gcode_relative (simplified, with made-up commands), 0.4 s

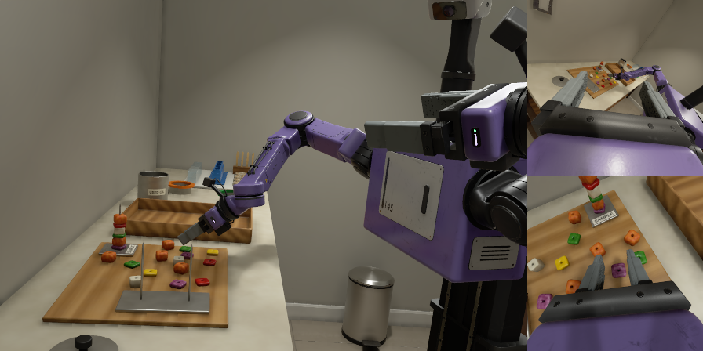R 526 -379 74, 67 -37 -64, -48 -88 0, 41. L 401 359 459, 34 -94 -9, -88 -35 33, 94. Base. Camera 711 815 481, -30 -94 -19, -95 29 8

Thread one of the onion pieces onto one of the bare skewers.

T1 G91 G1 X-0.1 Y0.0 Z-11.7
